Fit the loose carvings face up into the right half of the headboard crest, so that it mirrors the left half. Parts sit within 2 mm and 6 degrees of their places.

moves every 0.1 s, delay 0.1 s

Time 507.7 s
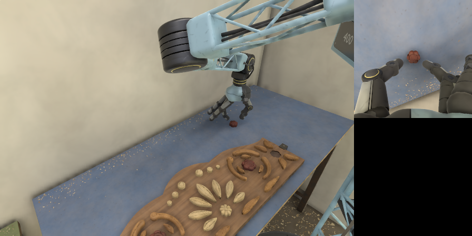C534 R566654472499600499400499493049t500463676i530624657m500535678r470623659e502541387

R500500499500500500500
R500500500
R500500500
R499500499
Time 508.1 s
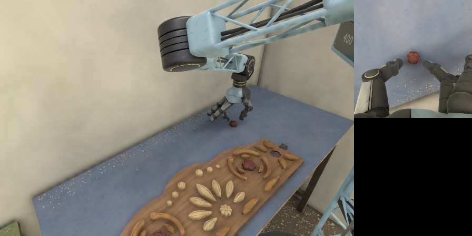C534 R566654472499600500400499492049t500463676i530624657m500535678r470623659e502541387

R499502497
R499504497
R500506498
R500508499
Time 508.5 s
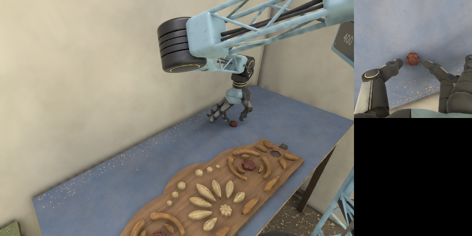C534 R565655471499600500400499492049t500463676i530624657m500535678r470623659e501541386

R500511500e503499505
R500511500e502494508
R500508500e501491509
R501505500e501493508
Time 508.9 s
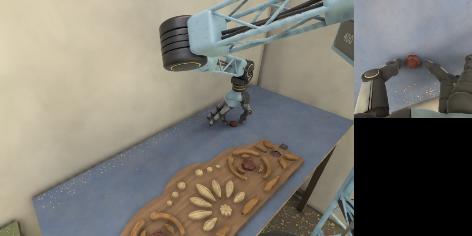C534 R565660471499600500400499492049t500463676i530624657m500535678r470623659e502540388

hold
R500500500
hold
hold
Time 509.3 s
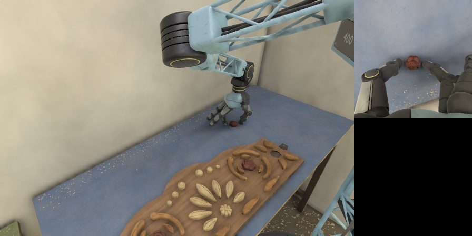C534 R565661471499600500400499492049t500463676i530624657m500535678r470623659e502539390

Rt500503500m500497500r500502498
R500501500t500505500m500496500
Rm500496500
Rt500505500m500496500
Rt500505500m500496500
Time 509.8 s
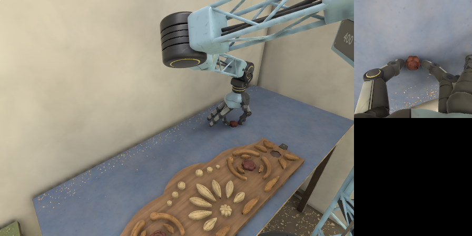C534 R565661471499600500400499492041t500467676i530624657m500531678r470622660e502539390

Rm500496500
Rt500502499i500498502m500496499r500502498
Ri500495505r500499501
R500494500t500503499i500493506m500494499r500497502
R500482500i500492506m500495499r500497502
R502471495500507500500i500496504r500498502
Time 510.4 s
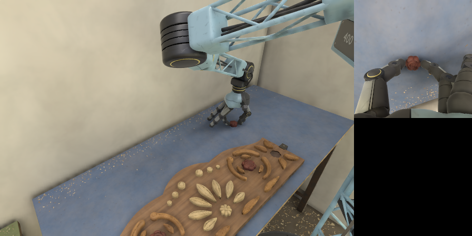C534 R565660471499600500400499492038t500468676i530621660m500530678r470620661e502538390

R509466483500521500500i500495504r500495504e488471498
R515471471500534500500t500504499i500495504r500494504e488468498
R519484463500541500500i500496503r500497502e491471500
R519496461500544500500r500497502e495476503
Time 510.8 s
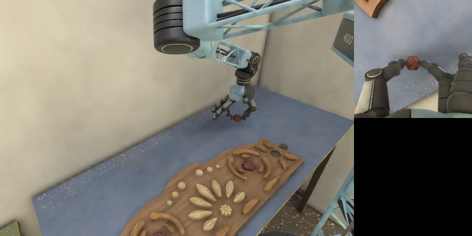C534 R569648465498600501402498519038t500469676i530614666m500530678r470615665e498527389

R519501462499545500500r500497502e498478507
R517500465499544500500e500477510
R517500466499544500500
R516500467500544500500
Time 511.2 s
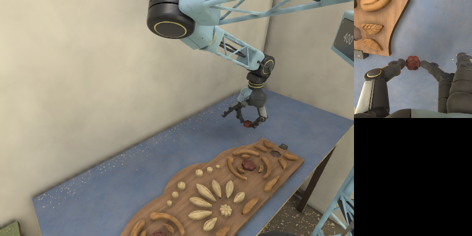C534 R577647450499600502433498574038t500469676i530612667m500530678r470611668e497518392

R516500467500544500500
R516499467499544500500e509478520
R517500466499545500500e512479523
R517500465499544500500
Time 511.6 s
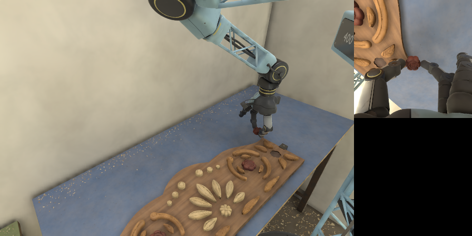C534 R584647436499600502491498600038t500469676i530612667m500530678r470610668e499508399

R518500463500544500500
R519500461500542499500
R519500459499539500500
R518502464499531500500
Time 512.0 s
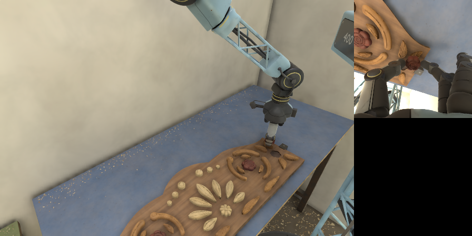C534 R592647421501600502552498585038t500469676i530612667m500530678r470610668e506501410

R513506476500520500500
R506508487500510500500
hold
R501501499499500500500
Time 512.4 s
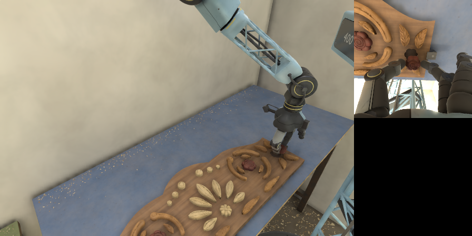C534 R598649410501600502577498564038t500469676i530612667m500530678r470610668e511503417

R501500501
hold
R498501501
R494501504
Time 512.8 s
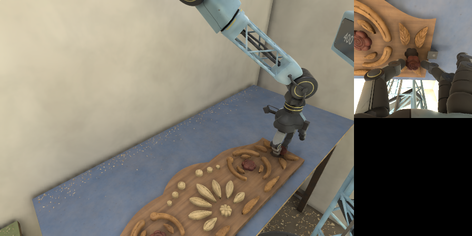C534 R598649410501600501577499564038t500469676i530612667m500530678r470610668e512503418

R492503506
R493505505
R496507503
R499508501
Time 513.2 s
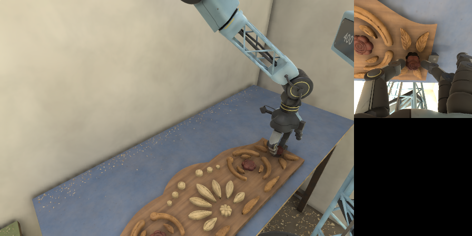C534 R595651412501600501577499564038t500469676i530612667m500530678r470610668e511502417

R500509500
R500508500
R499505500
R500502500
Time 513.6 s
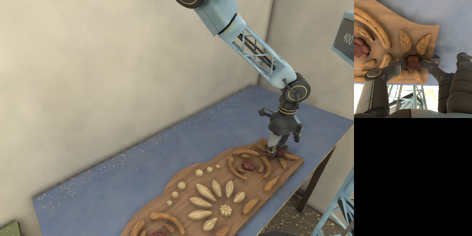C534 R595654412501600501577499564038t500469676i530612667m500530678r470610668e511505417

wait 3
R500500499t500502500i500499500m500497500
Rt500501500i500499500m500499500
Rt500499500i500501500m500501500
R500500500
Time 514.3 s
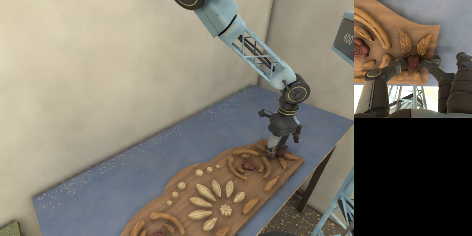C534 R595655412501600501577499564039t500468676i530611667m500530678r470610668e511505417

Rt500498500m500501500
Rm500501500
Rt500495500i500499500m500504500
Rt500495500i500505496m500505500r500507495
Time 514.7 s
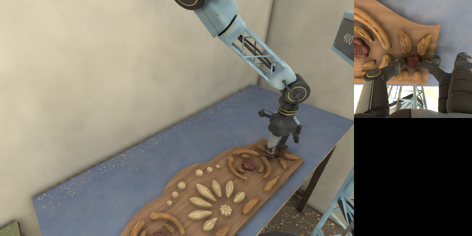C534 R595655412501600501577499564042t500467676i530612668m500532678r470610668e511505417

Rr500510492
Ri500508494r500511491
Ri500513489r500508493
Rt500499500r500505496
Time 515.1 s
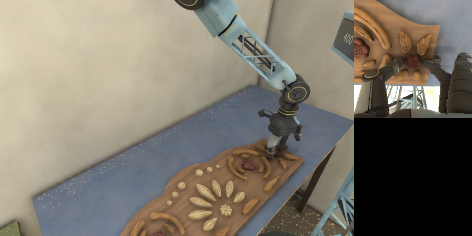C534 R595655412501600501577499564051t500462676i530614666m500536678r470620660e511505417

R500495500r500503498
R500483500i500505496r500502499
R494470502501496501500
R483460507503486502500i500505496e483465483
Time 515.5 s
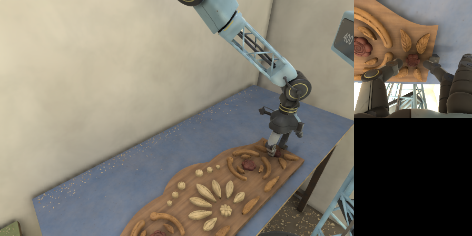C534 R595650412501600501577499564051t500462676i530621660m500536678r470625657e511503417

R471457512504475504500e476463471
R460459517505466507500e472468463
R454463520504461509500
R453467521503458510500
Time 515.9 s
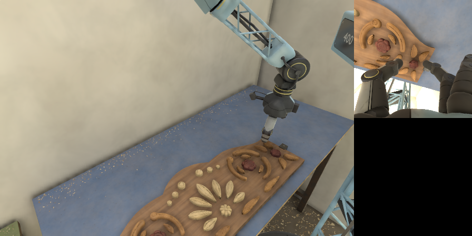C534 R582633417492600506547499588051t500462676i530623658m500536678r470625657e503489406

R455468521502457511500
R457470520501456512500
R458470520499456512500
R458470521497456512500e499481494
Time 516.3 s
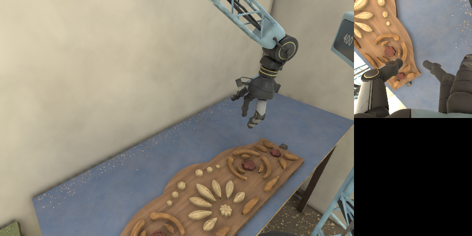C534 R565621424478597500495499600051t500462676i530623658m500536678r470625657e497479395

R457470522495457511500e500482495
R455469522493457510500e500483494
R453468523492457509500e500483494
R451467523492459507500e499486492
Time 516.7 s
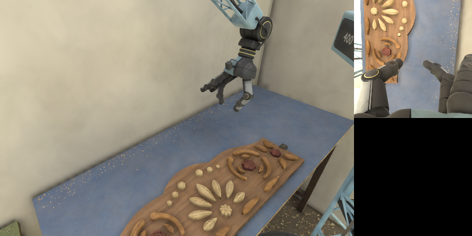C534 R544607432472592473431500573051t500462676i530623658m500536678r470625657e497471391

R452467523492464506500e498489492
R457471520493472504500e499494495
R466477515494480502500
R475484510497488501500
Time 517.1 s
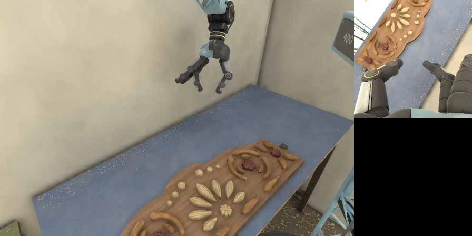C534 R525594439484587453405500533051t500462676i530623658m500536678r470625657e496466388

R485490506499495501500
R493495503
R499499501499500501500
hold
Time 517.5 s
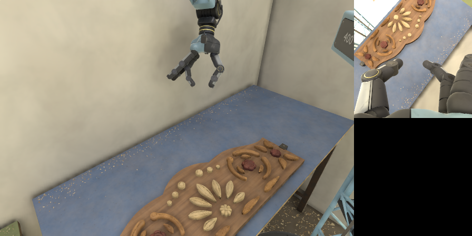C534 R520590441487586450403501525051t500462676i530623658m500536678r470625657e496465387

hold
hold
hold
hold
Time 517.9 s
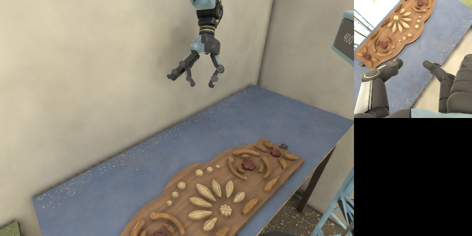C534 R520590441487585449403500525051t500462676i530623658m500536678r470625657e496465388

hold
hold
hold
hold
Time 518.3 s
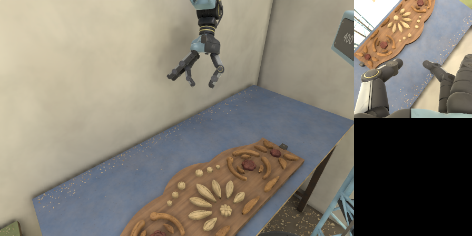C534 R520590441487585449403500525051t500462676i530623658m500536678r470625657e496465388

hold
hold
hold
hold
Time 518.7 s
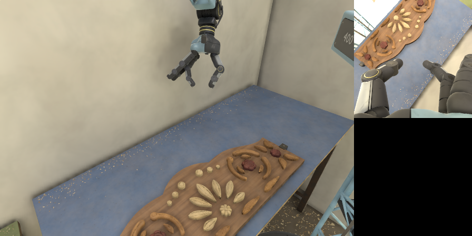C534 R520590441487585449403500525051t500462676i530623658m500536678r470625657e496465388

done
